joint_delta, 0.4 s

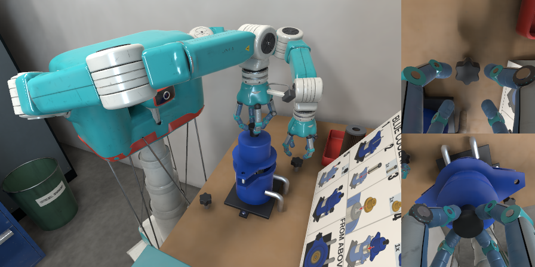R joints 108 9 -78 71 105 -88 -144, 402 104 256, 0 0 -100, -69 -73 0, 26, tips 0 -20 122, 20 0 122, 0 20 122, -20 0 122. L joints 66 63 -73 104 -98 79 118, 451 285 87, 0 0 -100, 46 89 0, 53, tips 0 33 123, 33 0 123, 0 -33 123, -32 0 123. Torso joints 426. Base. Camera 713 -342 596, -64 54 -54, 69 71 -12

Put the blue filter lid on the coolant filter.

R492497496503493505502485t500522487i470498480m500471482r529498481 L500501500501500500501499i500500500m500500500r500500500 B500500500
